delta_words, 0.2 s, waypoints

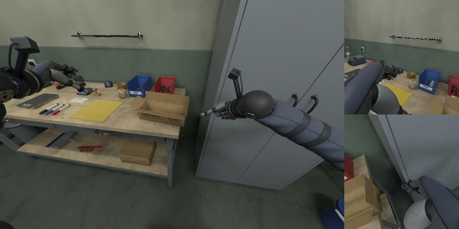R 169 300 414, -60 66 45, 73 24 64, 96, tips 15 -12 123, 21 106 124, 4 106 125, -13 107 122, -28 104 102. L -336 154 407, 33 63 70, 63 41 -66, 96, tips 15 12 123, 21 -106 124, 4 -106 125, -13 -107 122, -28 -104 102. Camera 1400, 0 60 80, 100 0 0

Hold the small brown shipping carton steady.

R near 1 L near 1 tipaway 0
